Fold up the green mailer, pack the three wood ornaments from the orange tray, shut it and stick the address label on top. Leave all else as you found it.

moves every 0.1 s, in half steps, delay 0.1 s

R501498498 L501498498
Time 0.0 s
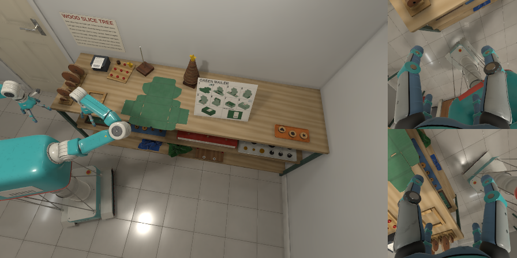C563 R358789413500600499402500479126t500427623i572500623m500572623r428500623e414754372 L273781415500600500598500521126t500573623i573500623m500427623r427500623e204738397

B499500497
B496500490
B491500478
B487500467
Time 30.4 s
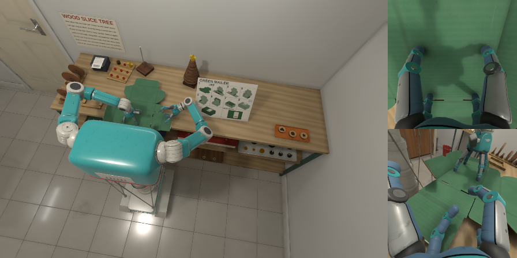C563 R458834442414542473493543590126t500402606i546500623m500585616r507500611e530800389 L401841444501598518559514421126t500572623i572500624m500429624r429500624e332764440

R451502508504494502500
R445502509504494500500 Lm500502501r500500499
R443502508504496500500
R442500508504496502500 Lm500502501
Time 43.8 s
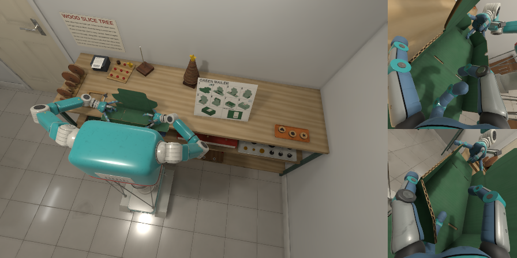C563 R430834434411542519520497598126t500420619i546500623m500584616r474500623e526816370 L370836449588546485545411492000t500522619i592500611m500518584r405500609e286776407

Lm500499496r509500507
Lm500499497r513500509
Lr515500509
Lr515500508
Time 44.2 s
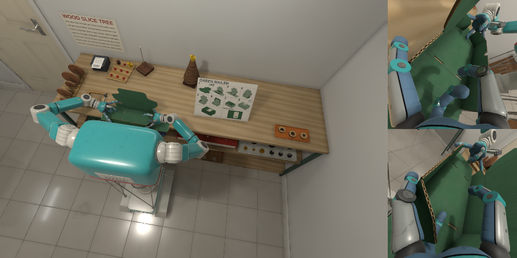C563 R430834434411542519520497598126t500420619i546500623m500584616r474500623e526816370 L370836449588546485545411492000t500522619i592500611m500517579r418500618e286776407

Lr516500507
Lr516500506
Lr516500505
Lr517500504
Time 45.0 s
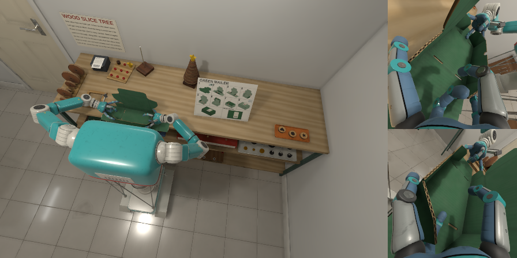C563 R430834434411542519520497598126t500421620i546500623m500584616r475500623e526816370 L370836449588546484545411492000t500522619i592500611m500517579r445500627e286776407

hold
hold
Li491500507
Li485500509
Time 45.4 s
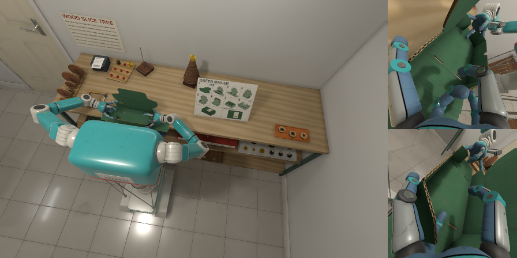C563 R430834434411542519520497598126t500421620i546500623m500584616r475500623e526816370 L370836449588546485545411492000t500522619i591500613m500517579r450500627e286776407

Li485500509
Li484500508r507500500
Li484500506r509500500
Li484500506r510500500
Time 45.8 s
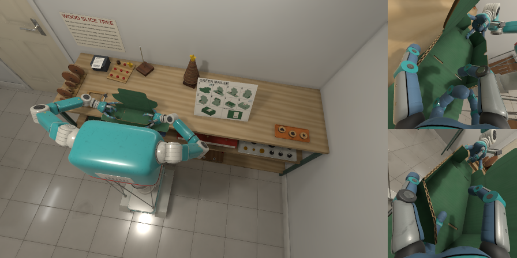C563 R430834434411542519520497598126t500421620i546500623m500584616r475500623e526816370 L370836449588546485545411492000t500522619i570500624m500517579r453500627e286776407

Li483500505r509500500
Li483500504r509500500
Li484500503r509500499
hold
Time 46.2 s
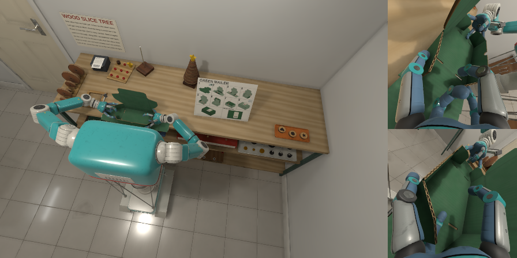C563 R430834434411542519520497598126t500421620i546500623m500584616r475500623e526816370 L370836449588546485545411492000t500522619i558500627m500517579r458500627e286776407

hold
hold
hold
hold
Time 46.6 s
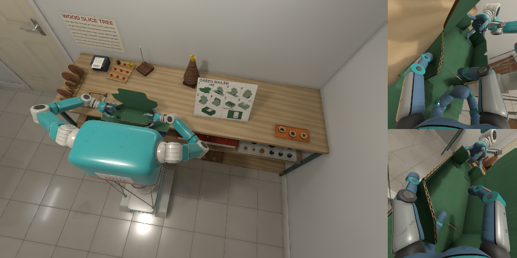C563 R430834434411542519520497598126t500421620i546500623m500584616r475500623e526816370 L370836449588546485545411492000t500522619i555500628m500517579r460500627e286776407

L501500498
hold
hold
hold
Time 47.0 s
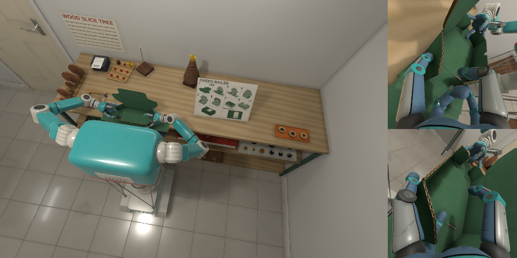C563 R430834434411542519520497598126t500421620i546500623m500584616r475500623e526816370 L371836449588546485545411492000t500522619i555500628m500517579r461500627e286776407

L520500497
L540498492
L553498490
L558498488t500506505
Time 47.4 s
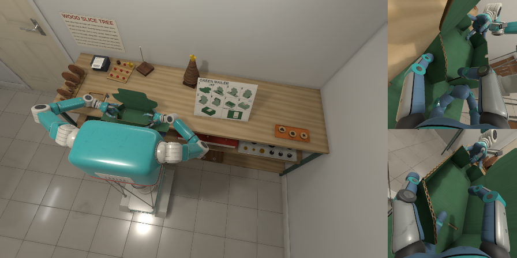C563 R431834434411542519520497598126t500421620i546500623m500584616r475500623e526816370 L376836448588546486546411492000t500522619i555500627m500517579r464500626e287777408

L563496484i494500501r498500500
Rr486500502 L570496483r498500500
Rr485500503 L565498489i496500501r499500500
Rr484500503 L552498491i504500499r500499500
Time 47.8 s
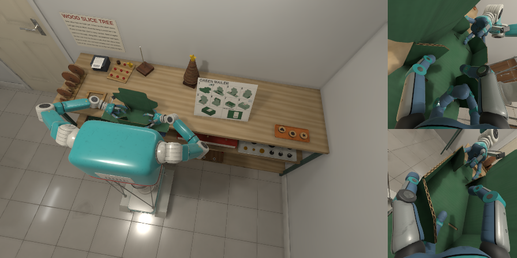C563 R431834434412542520521497598126t500421620i546500623m500584616r476500623e526816370 L388836446588546485545411492000t500528623i549500628m500517579r465500626e292780412

L538498493i505499499r501499500
L522498496
hold
L492498502
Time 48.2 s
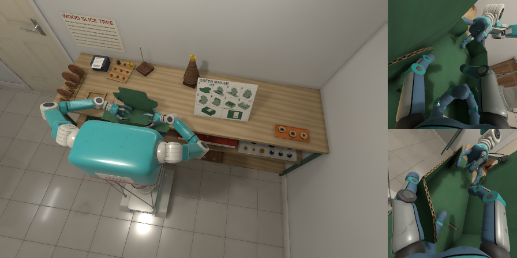C563 R431834434412542520520497598126t500421620i546500623m500584616r476500623e526816370 L394836445588546485545411492000t500528624i553500628m500517579r466500626e294781414

L467496507
L442496512
L427494513i500500499e473480479
L428492512i499500500
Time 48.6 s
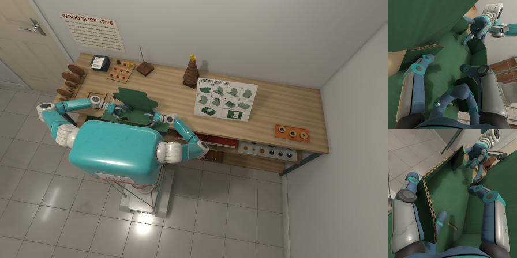C563 R431834434412542520520497598126t500421620i546500623m500584616r476500623e526816370 L383836446588546485545411492000t500528624i552500627m500517579r466500626e289778410

L424490507i499500500
L419484503499500502500i499500500
L434484497496496503500
L466490496
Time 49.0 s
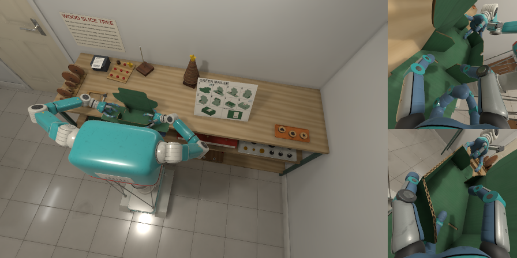C563 R431834434412542520520497598126t500421620i546500623m500584616r476500623e526816370 L367833447587546485546411493000t500528624i551500627m500517579r466500626e283772404

L492498498497500501500
L502498501
hold
hold
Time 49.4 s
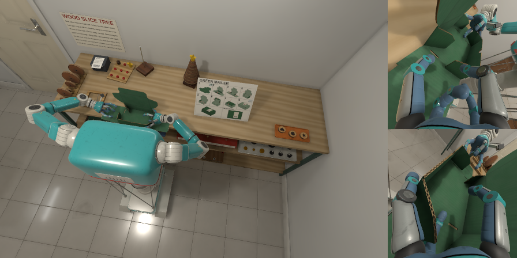C563 R431834434411542520520497598126t500421620i546500623m500584616r476500623e526816370 L367832447587547485546412494000t500528624i551500627m500517579r466500626e282772404

R500498500500500500500
hold
Rr489500500
Rt500504502m500489505
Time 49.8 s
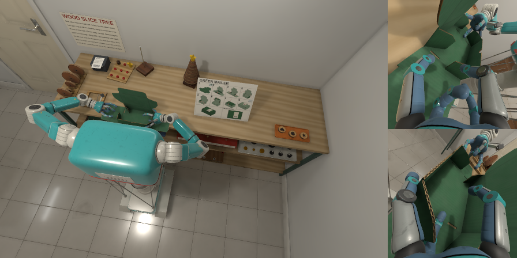C563 R431834435412542520520497598126t500421620i546500623m500582617r473500624e526816370 L366832447587547485546412495000t500528624i551500627m500517579r466500626e282772404

hold
Rr488500501 L498498499
R500510496497498501500t500505502r485500502 L483490493496496503500
R498522492496498500500r484500502 L460480486490492506500
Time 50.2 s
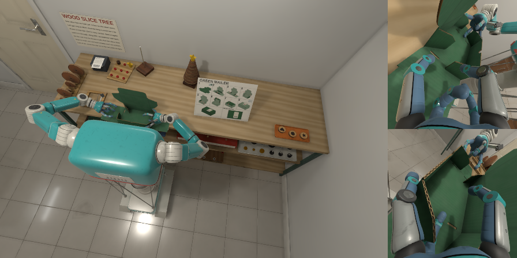C563 R431834435411542519520497598126t500421620i546500623m500582618r474500623e526816370 L365832446587547485547412496000t500528624i551500627m500517579r466500626e282771403

R497526489 L443472463477480513500
R497526489496498500500r485500502 L434466440460468524500
L436466432452462527500
L442470440451460524500
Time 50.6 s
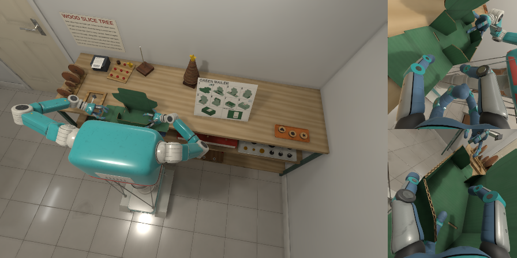C563 R431835435411543519519497598126t500422620i546500623m500582617r476500622e526816371 L352825436582557491557423529000t500528624i551500627m500517579r466500626e274753392

R496522491r484500503 L448486450451454515500
L454506460448444504500
L460524469446434494500
R496522491 L461536479446426487500
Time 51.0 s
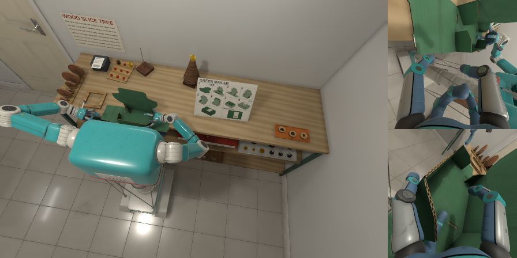C563 R431835435412543519519497598126t500422620i546500623m500582617r477500622e526816371 L341826426581559502537446575000t500528624i551500627m500517579r466500626e272743382

L465542484447424485500
L470542484449424484500
L482542483453428482500
L492544485456430481500
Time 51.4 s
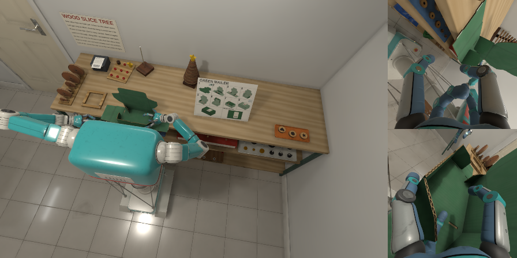C563 R431835435412543519519497598126t500422620i546500623m500582617r477500622e526816371 L335836423580554527482479596000t500528624i551500627m500517579r466500626e271745378

L508544489461434479500
L522546489466438475500e494556490
L533548488467438473500
L537548490469438472500
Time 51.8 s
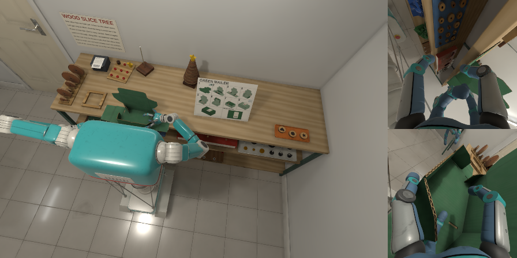C563 R431835435412543519519497598126t500422620i546500623m500582617r477500622e526816371 L339846421571551549438511578000t500528624i551500627m500517579r466500626e269757375

L541550488469436472500
L540550489469436472500
L540552489470436471500
L539550491469438472500
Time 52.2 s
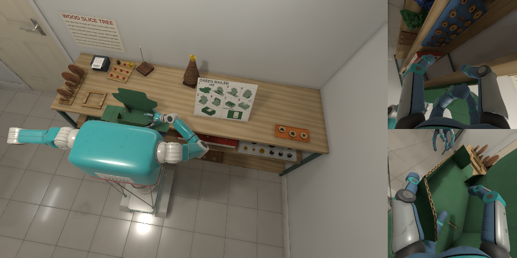C563 R431835435412543519519497598126t500422620i546500623m500582617r477500622e526816371 L349859418551551570415543530000t500528624i551500627m500517579r466500626e272778366

L527536492478456482500
L512514495490482493500
L500502500
hold
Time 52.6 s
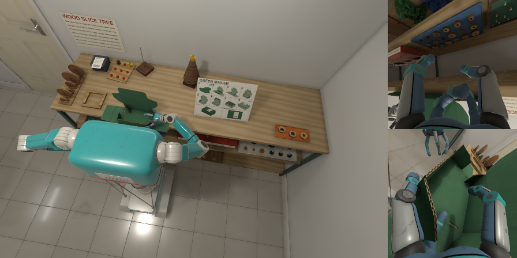C563 R431835435412543519519497598126t500422620i546500623m500582617r477500622e526816371 L351863417544553572415550515000t500528624i551500627m500517579r466500626e275787363

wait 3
L499496502
hold
L499498502
hold
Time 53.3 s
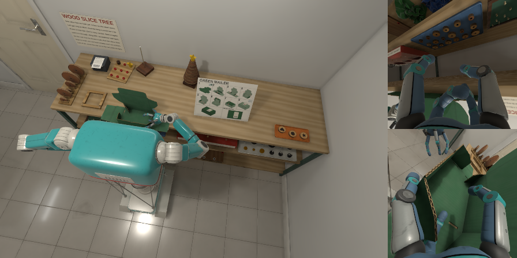C563 R431835435412543519519497598126t500422620i546500623m500582617r477500622e526816371 L351862417544553572415550515000t500528624i551500627m500517579r466500626e274787364

hold
Lt500487500i513500497m500499508r492500498
Lt500485499i515500497m500495512r483500500
Lt500478491m500494512r483500500
Lt500474482i508500499m500493512r483500499
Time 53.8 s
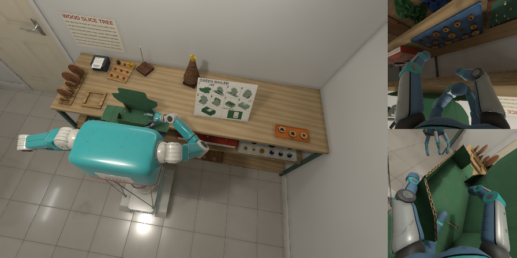C563 R431835435412543519519497598126t500422620i546500623m500582617r477500622e526816371 L351862417544553572415550515000t500508619i565500625m500513591r451500626e274787364

Lt500477481i506500499m500495509r486500498
Lt500482484i505500499m500496508r489500499
Lt500483485i505500499m500498507
Lt500484484m500498506r495500500
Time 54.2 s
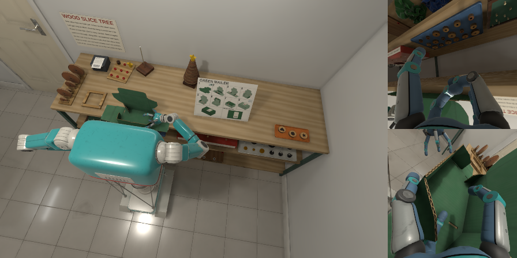C563 R431835435412543519519497598126t500422620i546500623m500582617r477500622e526816371 L351862417544553572415550515000t500496610i571500624m500509591r439500625e274787364

Lt500484481r495500500
Lt500485480r495500500
Lt500485479m500501504r495500499
Lt500484479r494500499
Rm500506497r485500503 Lt500484479r495500499
Rm500512492r484500503 Lm500502503
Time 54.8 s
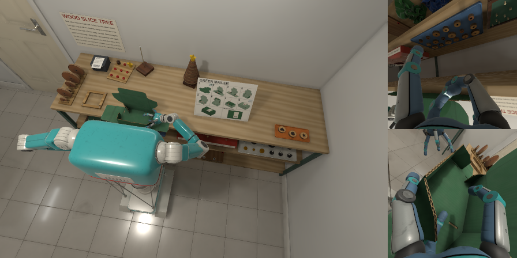C563 R431835435412543519519497598126t500422620i546500623m500582617r477500622e526816371 L351862417544553572415550515000t500492608i573500623m500507591r430500624e274787364

Rm500512492 Lm500502503
Rm500508494r484500503
Rm500502498
Rm500497502 Lt500485479m500503503
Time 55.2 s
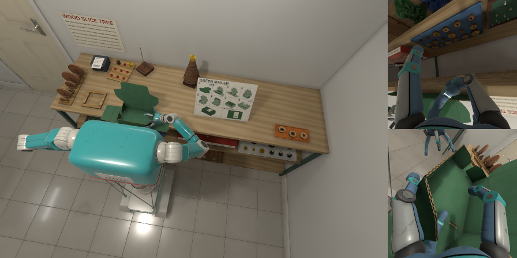C563 R431835435412543518519497598126t500422620i546500623m500596608r479500622e526816371 L351862417544553572415550515000t500492608i573500623m500507591r428500623e274787364

hold
hold
hold
hold
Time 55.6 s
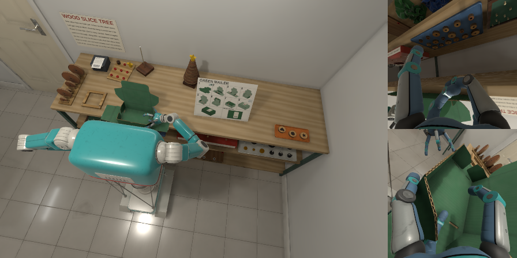C563 R431835435412543518519497598126t500422620i546500623m500594609r479500622e526816371 L351862417544553572415550515000t500492608i573500623m500507591r428500623e274787364

Rm500493507r485500503
Rm500493506r484500503
hold
hold
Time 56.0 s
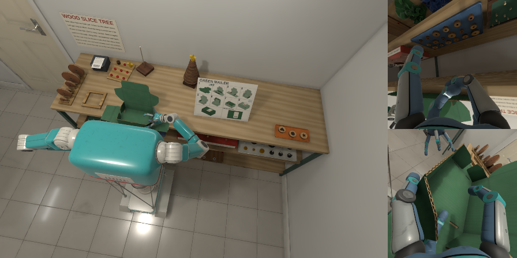C563 R431835435412543519519497598126t500422620i546500623m500594610r479500622e526816371 L351862417544553572415550515000t500492608i573500623m500507591r428500623e274787364

hold
Rr484500503
hold
hold
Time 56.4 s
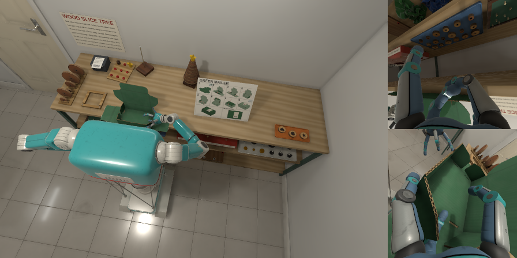C563 R431835435412542519520497598126t500422620i546500623m500593612r479500623e526816370 L351862417544553572415550515000t500492608i573500623m500507591r428500623e274787364

hold
Rt500495499m500492506r487500502
Rt500498500
Rt500500501r486500502
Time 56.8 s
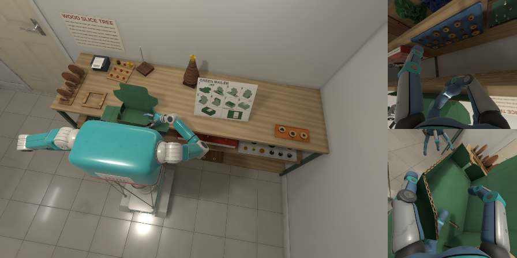C563 R431835435412542519520497598126t500416618i546500623m500592613r479500623e526816370 L351862417544553572415550515000t500492608i573500623m500507591r428500623e274787364

Rt500501501r485500503
hold
Rt500501501r484500504
hold
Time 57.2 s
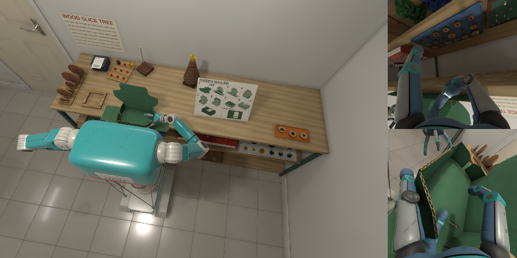C563 R431835434412542519520497598126t500413616i546500623m500591613r479500623e526816370 L351862417544553572415550515000t500492608i573500623m500507591r428500623e274787364

hold
hold
Rt500502502m500503498r490500500
Rt500503502m500505495r491500499
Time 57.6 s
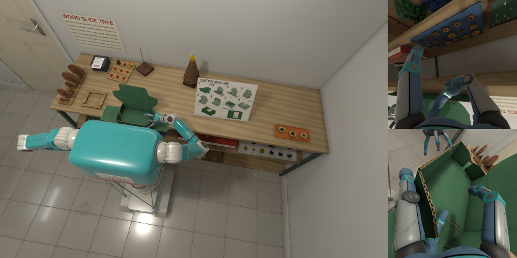C563 R431835434411542519520497598126t500413616i546500623m500591613r480500623e526816370 L351862417544553572415550515000t500492608i573500623m500507591r428500623e274787364

Rr492500500
Rm500503497r490500501
Rm500503497r488500502
Rt500504502m500503497r486500503
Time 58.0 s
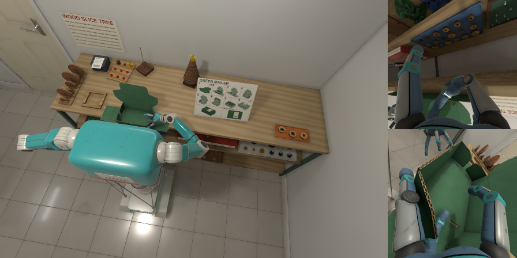C563 R431835434412543518519497598126t500413616i546500623m500595610r482500621e526816371 L351862417544553572415550515000t500492608i573500623m500507591r428500623e274787364

Rm500503497r484500504
hold
hold
hold
